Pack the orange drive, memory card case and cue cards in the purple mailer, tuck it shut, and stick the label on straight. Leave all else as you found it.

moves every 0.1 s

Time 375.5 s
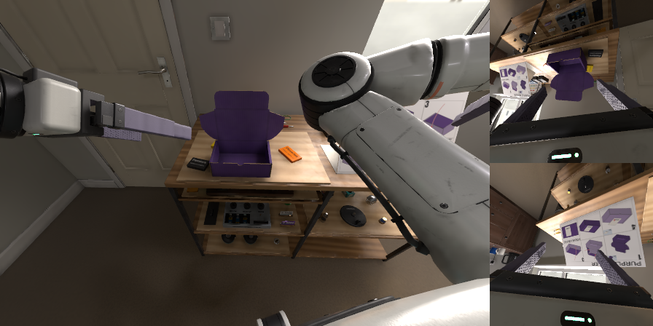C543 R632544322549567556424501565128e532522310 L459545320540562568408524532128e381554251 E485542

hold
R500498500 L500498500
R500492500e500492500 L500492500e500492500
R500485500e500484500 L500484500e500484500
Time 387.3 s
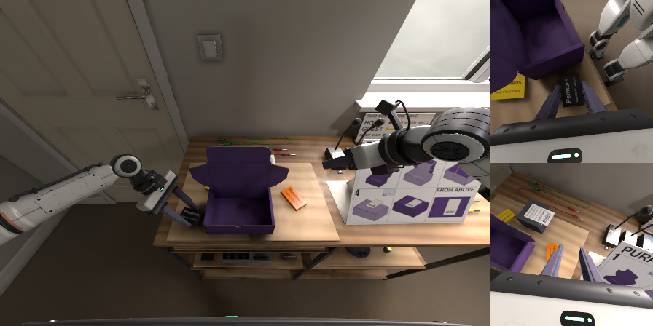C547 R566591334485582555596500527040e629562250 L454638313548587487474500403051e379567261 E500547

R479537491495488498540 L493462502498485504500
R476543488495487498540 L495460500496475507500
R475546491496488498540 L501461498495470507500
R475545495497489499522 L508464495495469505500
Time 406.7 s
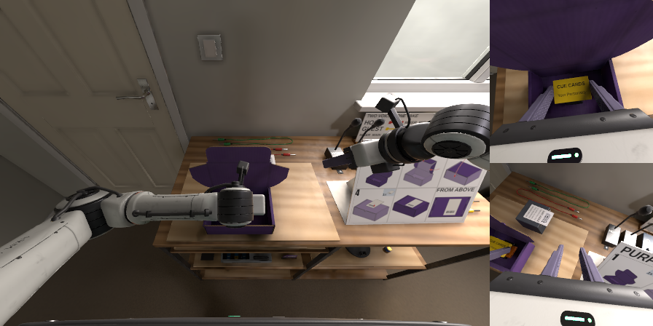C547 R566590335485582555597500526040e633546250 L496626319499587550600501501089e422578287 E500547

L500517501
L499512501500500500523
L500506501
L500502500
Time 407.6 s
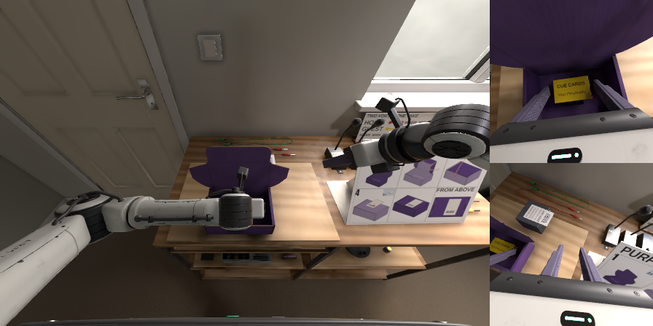C547 R566590335485582555597500526040e633546250 L495629319499587550600501501112e421580286 E500547

L501465492e505488510
L501458490e507483513
L500461490e506476516
L500476494e504480512
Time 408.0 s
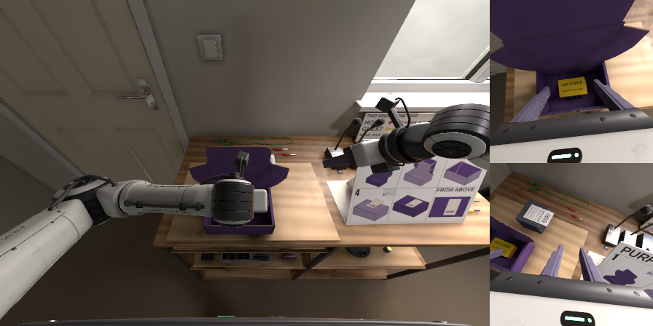C547 R566590335485582555597500526040e633546250 L496612315500586550600500501112e423573291 E500547

L500492498
hold
hold
B499500500
B490500500
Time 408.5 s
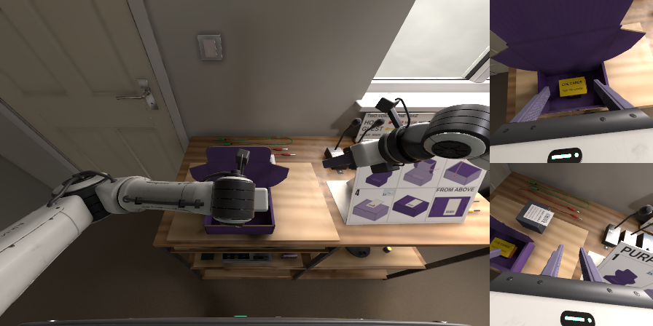C547 R566590335485582555597500526040e633546250 L496612315499587550600501501112e424571292 E500547

B475500501
B461500502
B453500502
B455500502
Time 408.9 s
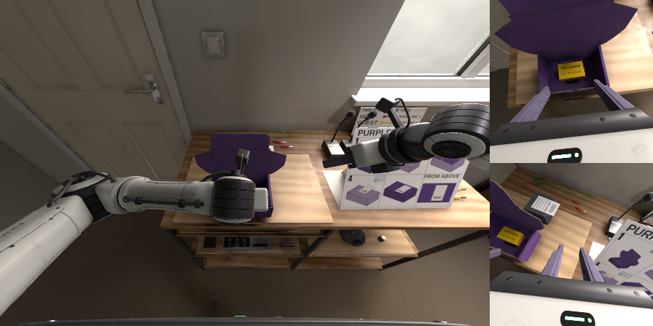C547 R566590335485582555597500526040e633546253 L496612315499587550600500501112e424571295 E500547

B466500501
B483500501
hold
hold
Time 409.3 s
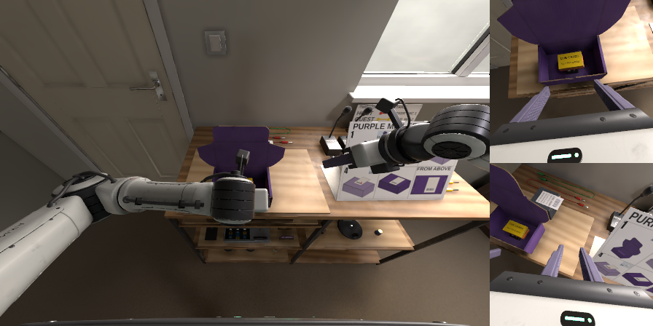C547 R566590335485582555597500526040e633546250 L496612315499586550600500501112e424571292 E500547

hold
hold
hold
hold
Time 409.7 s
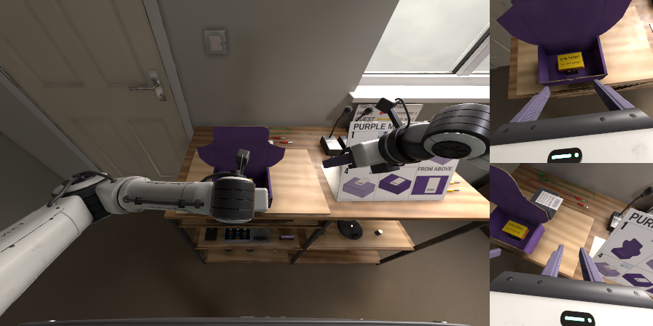C547 R566590335485582555597500526040e633546250 L496612315499587550600500501112e424571292 E500547

R491501508493496500490 L495496507498498491460e477491498
R481501516486490500500 L489491513495496482460e454488491
R472499523483483498500 L480488518492493476460e440495477
R470497526484477497500 L474485519490490472460e437504463
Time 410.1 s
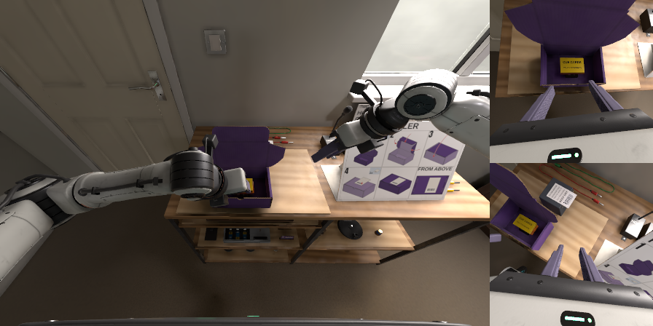C547 R558590342478592534590506543031e626549265 L490608321520588543596473510076e408568287 E500547

R471496526489473497500 L469482518488488472460e440502457
R474497525495471497500 L465481518487486473460
R479499522500471499500 L465480518485485475460
R483500518503470501500 L466480519484484476468
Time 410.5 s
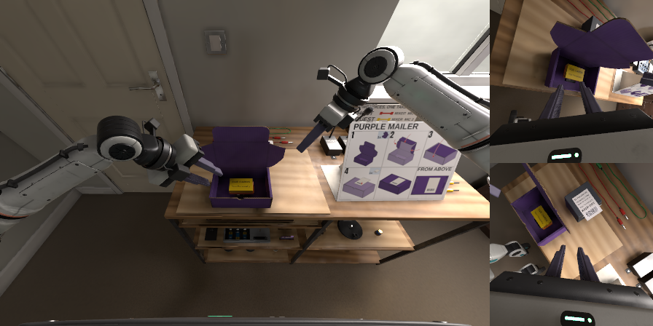C547 R547589352470594515563508577030e610549283 L475599329546583532573444538032e385567270 E500547

R486501515506470504500 L471478521483484477500
R486502512507471507500 L477478523482484478500
R487503509507472509500 L484479525481485478500
R488503507507473510500 L490481526480485478500
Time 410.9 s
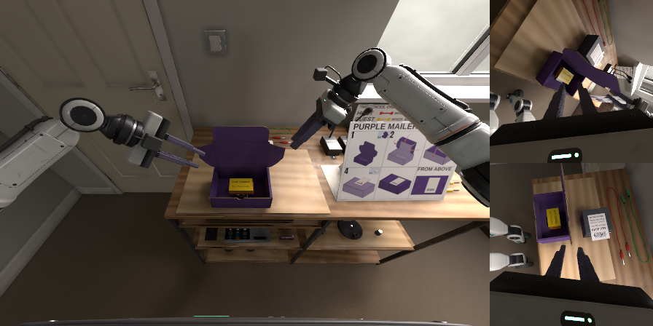C547 R541590357455589507523504597030e604550287 L465590339566571524540439569030e380565264 E500547

R490503505506476509500 L496482527479487478500
R492503503505481508500 L500483527478489479500
R495501502503490505500 L504484526477490479500
L507486524476492480500
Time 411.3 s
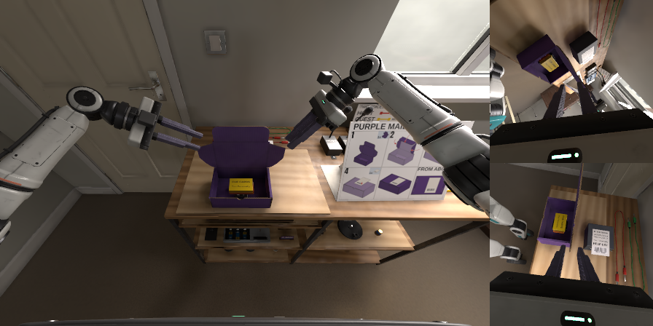C547 R538591358445584500500500600030e600553290 L465582351584553514510460591030e386567271 E500547

L508488521475495481500
R501500500 L508489518474497482500
R501501500500500500500 L506492514477498484500
L504494509482500488500
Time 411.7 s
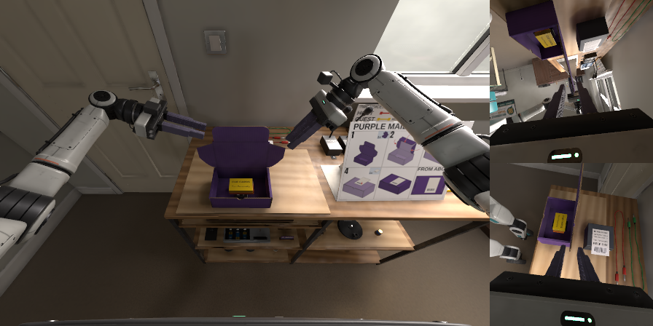C547 R538591358446584500501500600030e600553289 L468578358595532501500494600030e398567282 E500547

L502497504490500494500
hold
hold
L500500501500500500500
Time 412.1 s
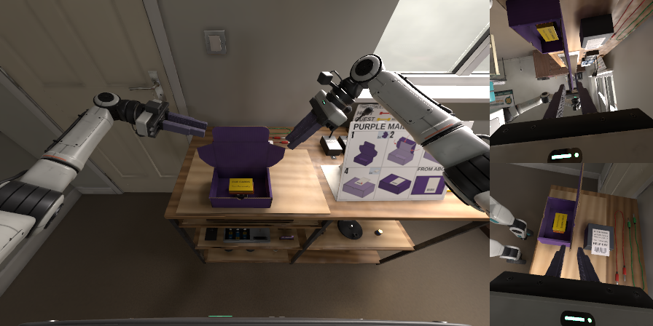C547 R538591358446584500501500600030e600553290 L469577358596529499501500600030e401567284 E500547

hold
L500500500
R499501500 L501501500
R493510500 L512505500
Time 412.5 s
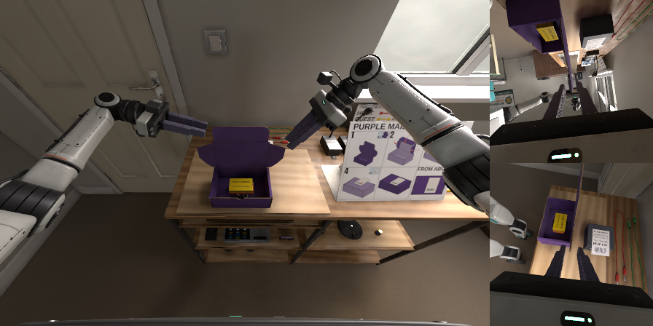C547 R537592358446584500501500600030e600553290 L470578359596529499501500600030e401567284 E500547

R486520500 L523508500
R484524499 L527509500
R486521500500500500470 L524508500500499500470
R492513500 L515505499
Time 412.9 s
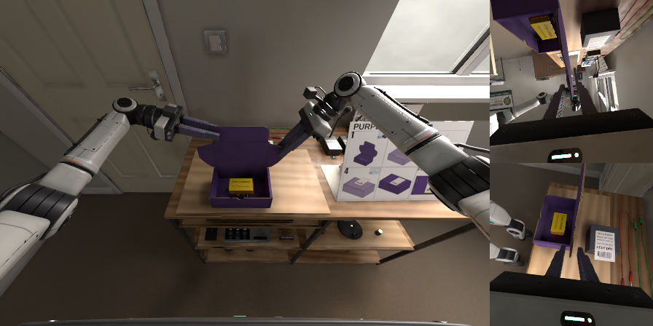C547 R531601358446584500500500600030e597557290 L480581358596529500500500600030e405570285 E500547

hold
hold
hold
hold
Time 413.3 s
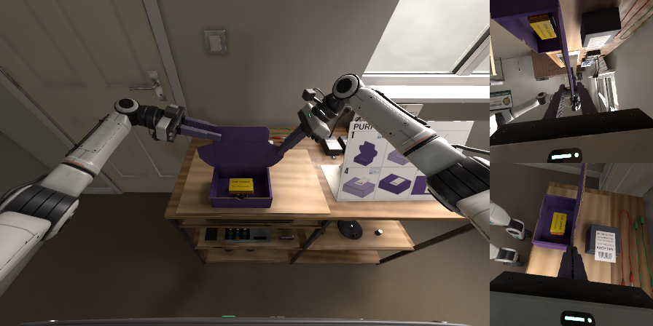C547 R531601358446584500500500600002e597558290 L481581358596529500500500600030e405571284 E500547

hold
hold
hold
hold
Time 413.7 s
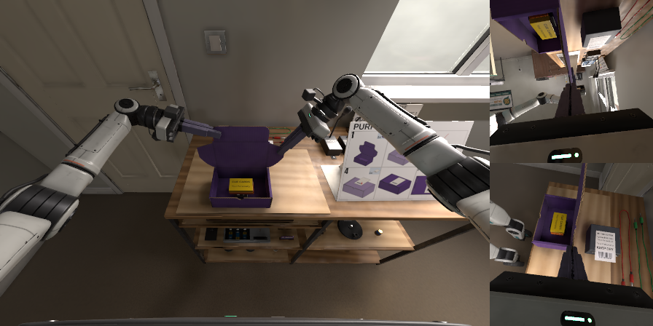C547 R531601358446584500501500600002e597558290 L481581358596529500500500600002e405571284 E500547

L500500500503500500500
L500501496516500500500
L500503493530500500500e481516477
L499504491536500500500
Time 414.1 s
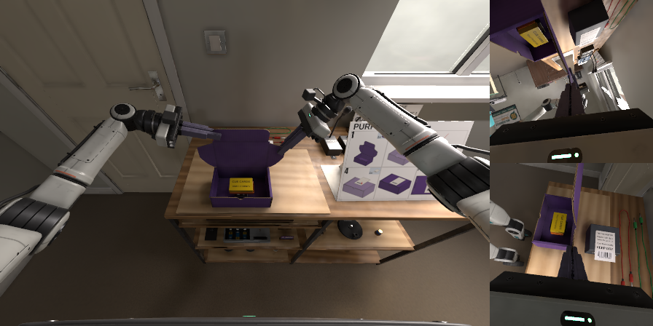C547 R531601358446584501501500600002e597558290 L481581356596528508500471596002e401574280 E500547

L499506491537500500500
L500507492538500500500
L500508493538500500500
L500509494538500500500
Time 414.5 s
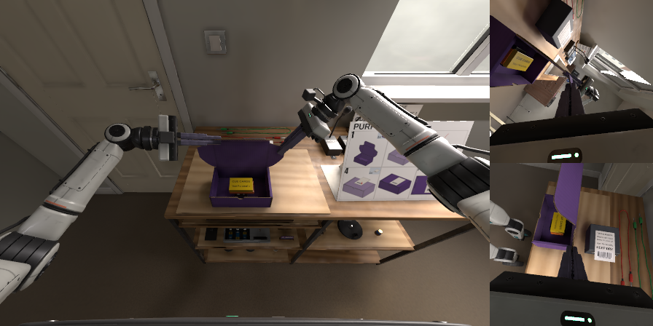C547 R531601358446584501501499600002e597558290 L481584352596519522500424565002e397584268 E500547

L500510495537500500500
L500511496537500500500
L500512497537500500500
L500512499537500500500
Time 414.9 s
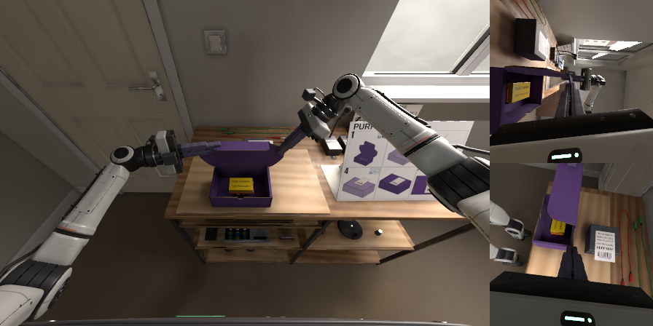C547 R531601358446584501501499600002e597558290 L481588350596504529500401514002e402594259 E500547

L500512500537500501500
L501512502537500501500
L501512503537500500500
L501511504537499500500
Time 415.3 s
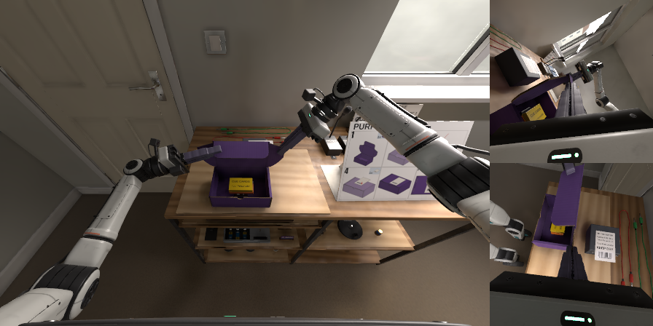C547 R531601358446584501501500600002e597558290 L481592351596488526499409459002e413600258 E500547

L501511505537499501500
L501510506537499501500
L501509506531499501500
L501503502505499501500e499498503
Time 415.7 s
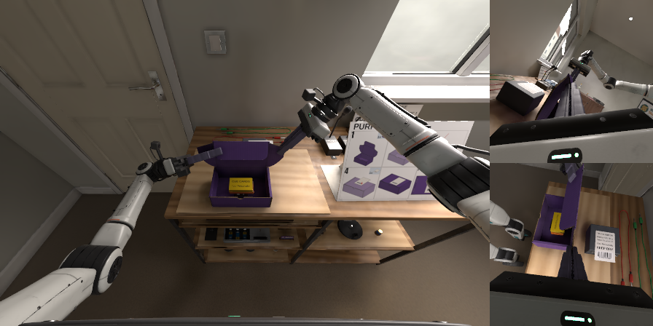C547 R531601358446584501501500600002e597558290 L481595353596477518499437422002e422598267 E500547

L500497497477500501500
L500494493464500501500
L500494493464500501514
L500496495477500500500
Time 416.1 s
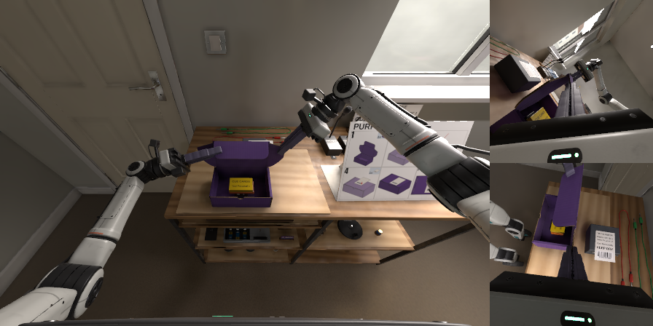C547 R531601358446584501501500600002e597558290 L481592351596488527500409459002e414601258 E500547

hold
hold
L497501499
L483502495
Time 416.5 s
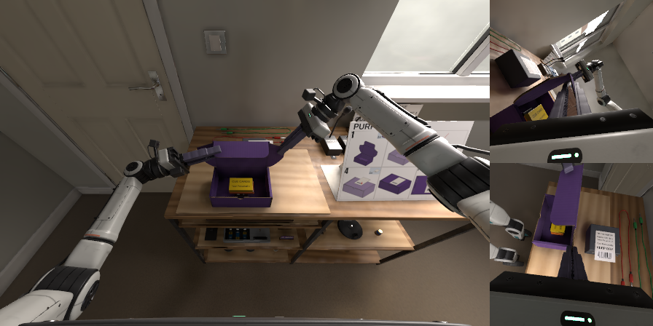C547 R531601358446584501501500600002e597558290 L480592350596489527500408462016e413601257 E500547

L469504492500500501524
L468504490504503507500
L473504490509507514500
L472501491514511519500
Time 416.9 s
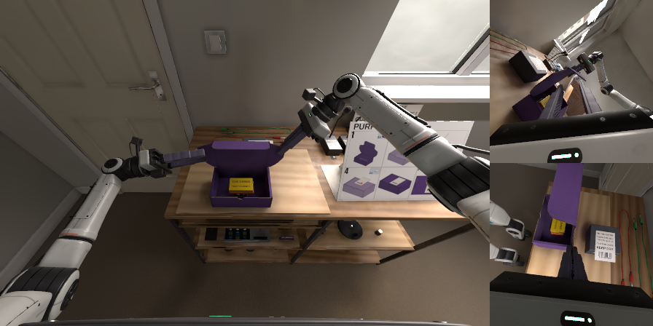C547 R531601358446584500501500600002e597558290 L466594346598501520510412453040e405597257 E500547

L467501491518513522500
L467499496520514523500
L472499502520514522500
L479500510520515520500
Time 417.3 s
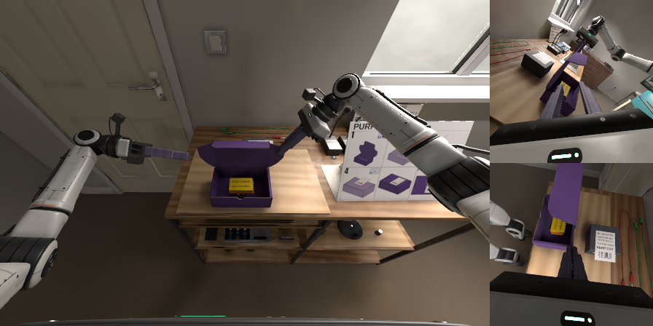C547 R531601358446584500501500600002e597558290 L454594345596526506523433430040e397585267 E500547

L487501517521516519500
L496503521522516519500
L503507522522516519500
L508511520523515518500
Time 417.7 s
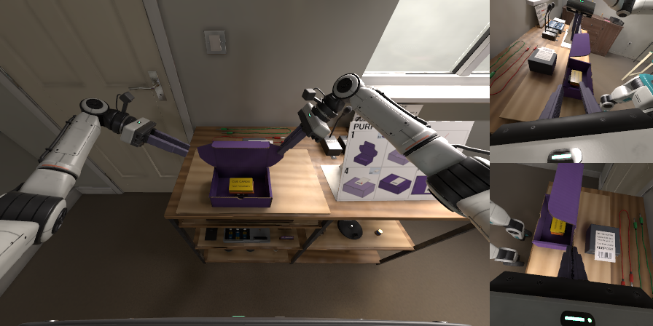C547 R531601358446584500501500600002e597558290 L452596354583555496515470406040e401571282 E500547

L510513517523515516500
L509513511521513514500
L508511506517510511500
L510513502509505506500e499504497
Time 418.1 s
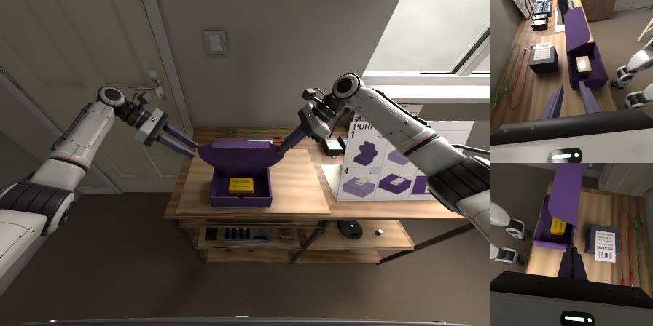C547 R531601358446584500501500600002e597558290 L456602358571571500500499400040e404569285 E500547

L514515500
L515516500501500500500
L515515500500500500460
L510509500
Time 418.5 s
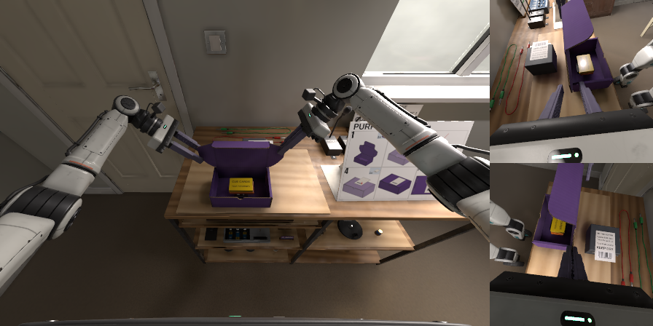C547 R531601358446584500501500600002e597558290 L462608358570571500500500400040e406572285 E500547

hold
L500500500
hold
hold
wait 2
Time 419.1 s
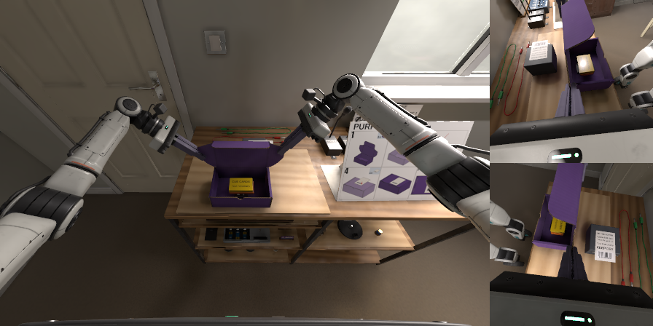C547 R531601358446584500501500600002e597558290 L463608358570571500500500400002e407572285 E500547

R499500496500512500500e516502490 L501500496500488499500
R498500492500524500500 L502501492500476499500
R497501488500528500500 L503501489501472499500
R496501490499528500500 L503501490500472499500
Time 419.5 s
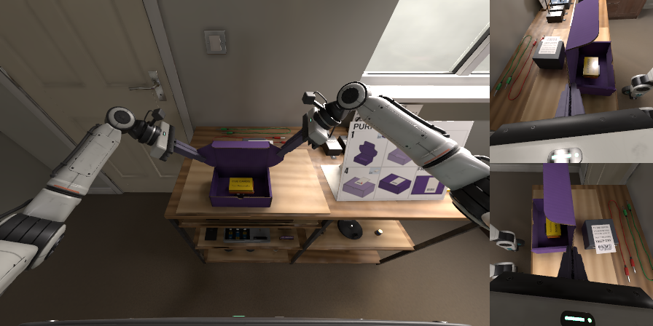C547 R531601356447584514524499597002e606560283 L463608356568571517523501403002e398580272 E500547

R495501491499529500500 L505501491499471499500
R494501491499529500500 L506501491499471499500
R493501492498529500500 L507501491499471499500
R493501493498529500500 L508501492499472499500
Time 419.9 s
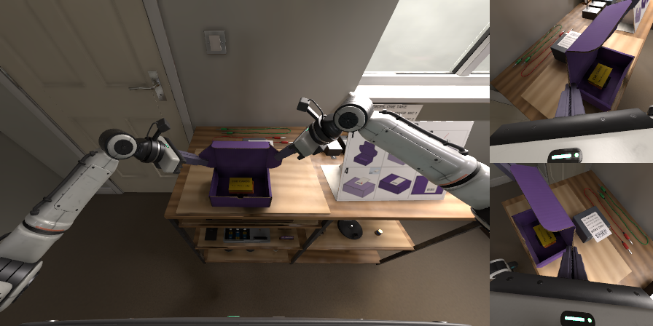C547 R529601352458583536563499578002e611561278 L465608352555570545563501422002e392586259 E500547

R492501494498529500500 L509501493499473499500
R491501495498529500500 L510501494499472499500e526521499
R491501496498529500500 L510501496499472499500e536523503
R491501497498529500500 L510501497499473499500
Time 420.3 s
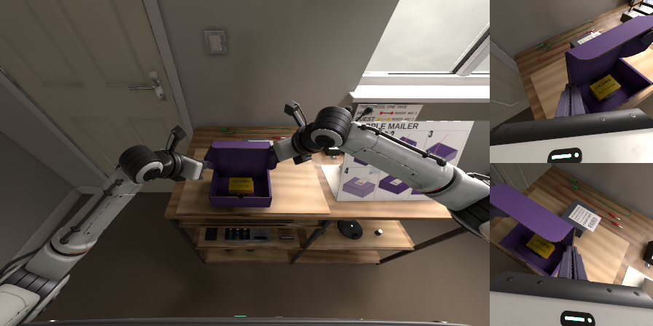C547 R525601349480583552593500537002e604564283 L469608349526570566593500463002e403595258 E500547

R490501498499529500500 L510501498499473499500
R491501498500527500500 L510502498500473499500
R493504495505520501500 L507504497506480499500
R496507491512512501500e492512498 L504507494512489499500
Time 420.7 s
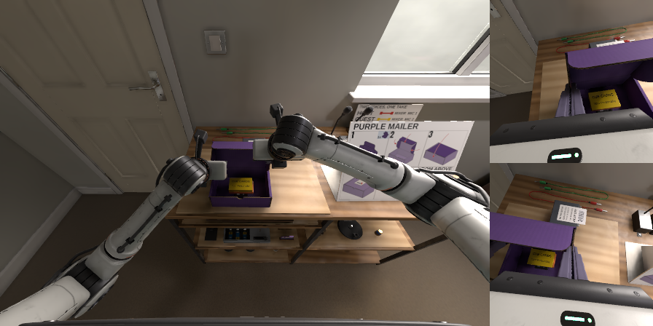C547 R521602347501581559600500499002e590568289 L473609348500567574600500501002e420602260 E500547

R499510487517505500500e504514491 L501509491517495499500
R500512486519501500500e509516487 L500511491520498499500
R501514486520500500500 L499512492521500500500
R501514487520500500500 L499512492521500500500e484503467
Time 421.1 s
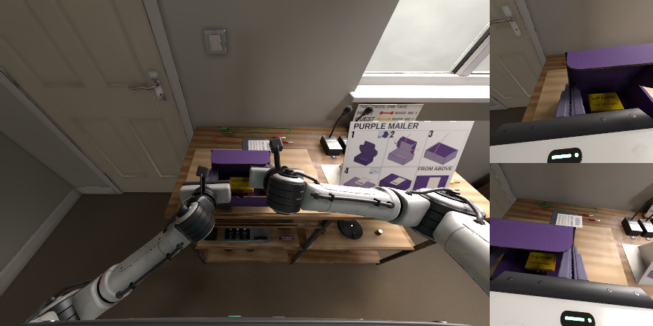C547 R521605343503563578600502495002e593575284 L473612345497545589600498505002e415607244 E500547

R500515488520500500500 L499512493520500500500
R500515489519500500520 L499512494519500500500
R500510492512500500500 L500508496512500500500
R500504497 L500503498504499500500
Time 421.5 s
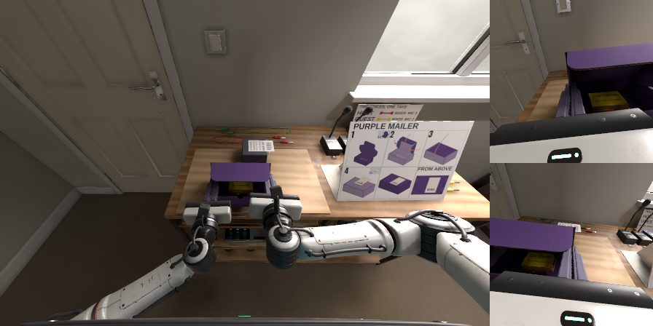C547 R521611337503535594600503496002e594582278 L473617342498515599600496503002e411607234 E500547

L500500500
hold
hold
R500499498
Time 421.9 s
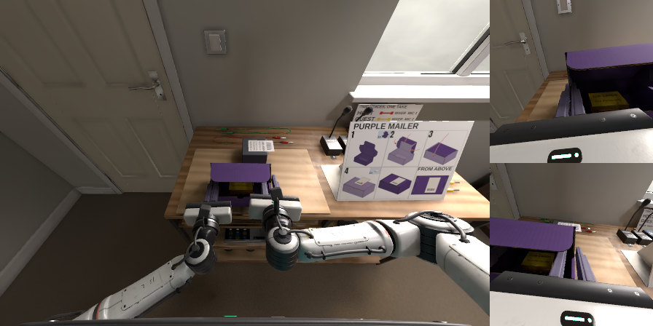C547 R521611337503536593600503496022e593583278 L473617342497515599600496504002e412608234 E500547

R500494484e498501500
R500488469e497503498
R505492471494499497500e501500498
R513500483487498494500e509493500
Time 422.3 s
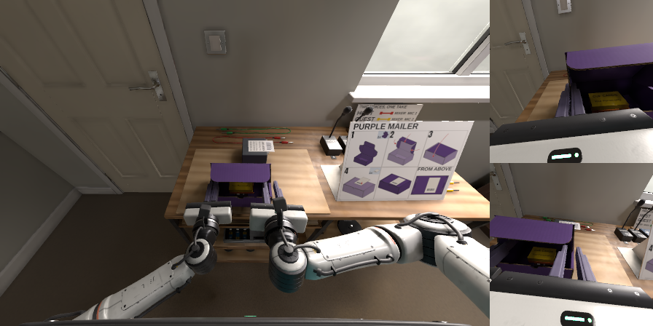C547 R521608327503539592600501496022e594583277 L473617342497516599600496504002e412608234 E500547

R522504494482496490500e521482502
R529503499477492486540
R529494503476488484540
R524484505477485485540
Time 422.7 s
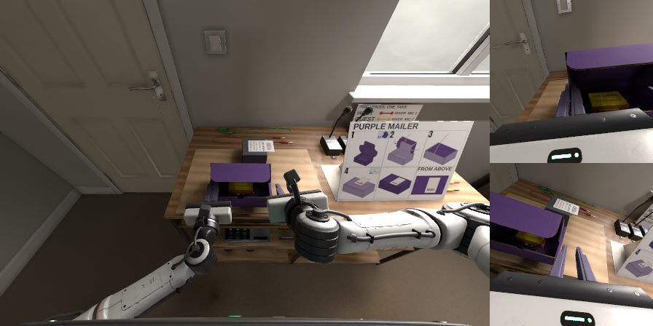C547 R532608326503565576598483510032e605572278 L473617342497516599600496504002e412608234 E500547

R514474508480481485540
R503467510482478486500
R489465511484476488500
R476466512487473490500
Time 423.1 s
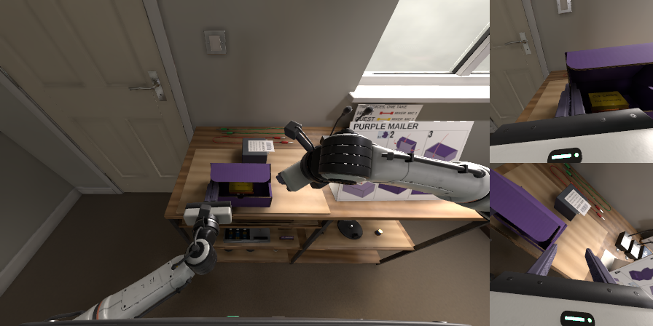C547 R534594331498583556584471546072e608555283 L473617342497516599600496504002e412608234 E500547

R466473513489471492500
R459482514491470494500
R456494515492469497500
R456503514493469499500e476495514
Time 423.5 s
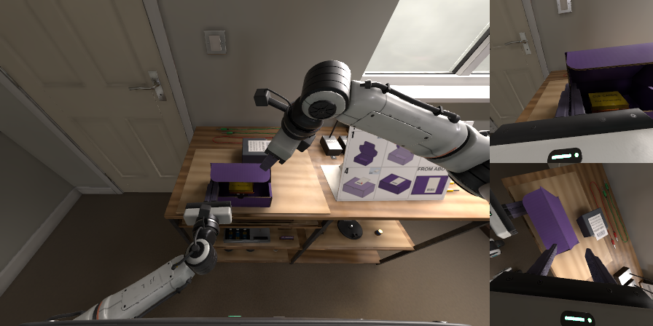C547 R520586336486590541556473578072e597547292 L473617342497516599600496504002e412608234 E500547

R459510512494469500500
R464515509495470502500
R474516505495474503500
R483513501496478503500
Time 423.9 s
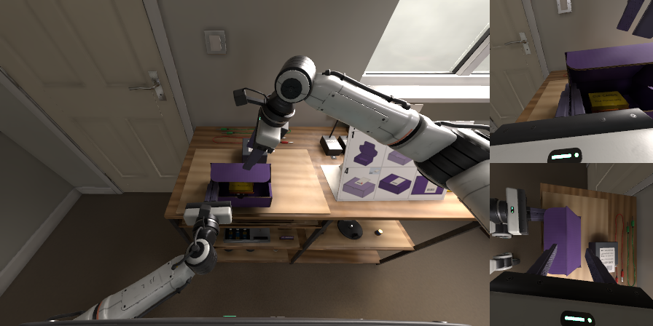C547 R502591341470593520512483598072e588548296 L473617342497516599600496504002e412608234 E500547

R489513500498487502500
R493515500
R494517499
R494517500
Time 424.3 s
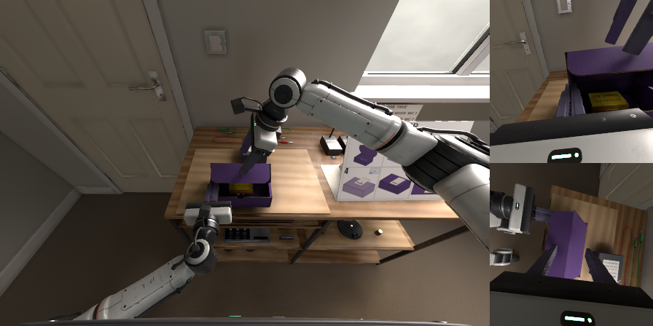C547 R498596341466593514500485599072e585552297 L473617342497515599600496504002e412608234 E500547

R493518500500500500500
R494517500500500500460
R496512500500500500460
R499505500501500500460
